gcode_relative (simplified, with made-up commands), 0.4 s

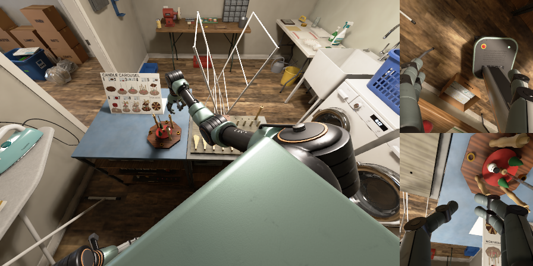R 664 -289 1001, 16 2 -99, 27 96 6, 25, tips 0 -21 145, 12 20 146, -12 20 147. L 226 256 924, 0 4 -100, -3 -100 -4, 126, tips 0 75 145, 12 -74 147, -12 -74 147. Base. Camera 110 -44 1597, 45 -35 -82, -61 -79 0

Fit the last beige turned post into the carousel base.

T1 G91 G1 X-40.2 Y-74.0 Z5.6 A0.4 B2.8 C-9.9 S28.2
T1 M100 (thumb) 0.0 -1.6 0.4
T1 M100 (index) 0.0 1.3 -0.2
T1 M100 (middle) 0.0 1.5 0.0
